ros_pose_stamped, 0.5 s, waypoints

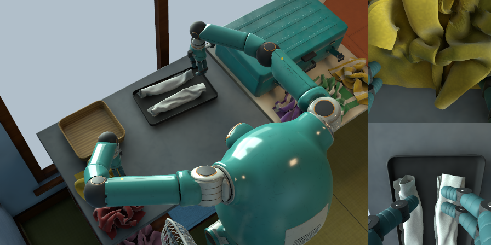R 615 -116 893, -3 0 -100, -100 1 3, 28, tips 0 -23 145, 12 22 146, -12 22 146. L 410 403 798, 0 1 -100, 100 -1 0, 125, tips 0 72 146, 12 -70 147, -12 -70 147. Base. Camera -393 620 2466, 43 -29 -85, -53 -85 2
right_pose: {position: {x: 0.6145, y: -0.1164, z: 0.8927}, orientation: {x: 0.702, y: -0.712, z: -0.010, w: 0.011}}
right_gripper: {position: 0.0281}
right_thumb: {thumb_x: 0.0000, thumb_y: -0.0231, thumb_z: 0.1452}
right_index: {index_x: 0.0115, index_y: 0.0224, index_z: 0.1463}
right_middle: {middle_x: -0.0115, middle_y: 0.0219, middle_z: 0.1464}
left_pose: {position: {x: 0.4101, y: 0.4031, z: 0.7975}, orientation: {x: -0.712, y: -0.702, z: -0.001, w: 0.003}}
left_gripper: {position: 0.1249}
left_thumb: {thumb_x: 0.0000, thumb_y: 0.0716, thumb_z: 0.1459}
left_index: {index_x: 0.0115, index_y: -0.0704, index_z: 0.1466}
left_middle: {middle_x: -0.0115, middle_y: -0.0704, middle_z: 0.1466}
base: {forward: 0.0000, left: 0.0000, turn_left: 0.000}

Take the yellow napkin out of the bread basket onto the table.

right_pose: {position: {x: 0.6146, y: -0.1165, z: 0.8927}, orientation: {x: 0.702, y: -0.712, z: -0.010, w: 0.011}}
right_gripper: {position: 0.0280}
right_thumb: {thumb_x: 0.0000, thumb_y: -0.0233, thumb_z: 0.1451}
right_index: {index_x: 0.0115, index_y: 0.0227, index_z: 0.1462}
right_middle: {middle_x: -0.0115, middle_y: 0.0218, middle_z: 0.1465}
left_pose: {position: {x: 0.4075, y: 0.3942, z: 0.7953}, orientation: {x: -0.712, y: -0.702, z: -0.001, w: 0.003}}
left_gripper: {position: 0.1244}
left_thumb: {thumb_x: 0.0000, thumb_y: 0.0716, thumb_z: 0.1457}
left_index: {index_x: 0.0115, index_y: -0.0703, index_z: 0.1466}
left_middle: {middle_x: -0.0115, middle_y: -0.0703, middle_z: 0.1467}
base: {forward: -0.0001, left: 0.0000, turn_left: 0.000}
